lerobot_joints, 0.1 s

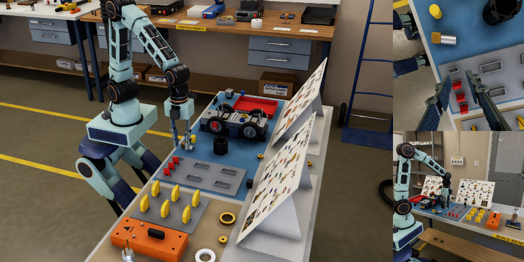R joints 25 6 1 121 0 53 -114, 369 -151 90, 0 0 -100, 100 0 0, 35. Torso joints 245. Base. Camera 877 -1221 848, -33 79 -51, 93 37 -3
{"j1.pos": 25.1, "j2.pos": 6.1, "j3.pos": 1.1, "j4.pos": 121.1, "j5.pos": 0.1, "j6.pos": 53.0, "j7.pos": -114.3, "grip.pos": 25, "t1.pos": 244.8, "forward.pos": 0.0, "left.pos": 0.0, "turn_left.pos": 0.0}

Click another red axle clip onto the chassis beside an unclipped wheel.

{"j1.pos": 27.9, "j2.pos": 7.3, "j3.pos": -1.0, "j4.pos": 120.7, "j5.pos": -0.2, "j6.pos": 52.0, "j7.pos": -119.0, "grip.pos": 25, "t1.pos": 244.8, "forward.pos": -0.1, "left.pos": -0.1, "turn_left.pos": 0.0}
